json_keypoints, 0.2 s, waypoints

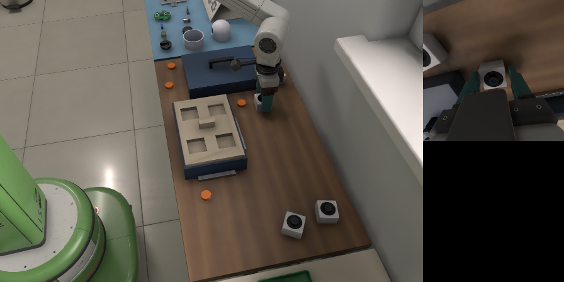R 727 65 27, 0 0 -100, -11 -99 0, 60. Base. Camera 404 -672 832, 13 61 -78, 97 -24 -2
{"arm": {"points": [726.4, 64.4, 146.7, 731.2, 104.6, 26.9, 722.0, 25.3, 26.5]}, "base": [0.0, 0.0, 0.000]}

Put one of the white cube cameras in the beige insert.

{"arm": {"points": [726.7, 64.8, 147.3, 728.9, 84.1, 27.4, 724.7, 46.0, 27.3]}, "base": [0.3, 0.3, 0.000]}
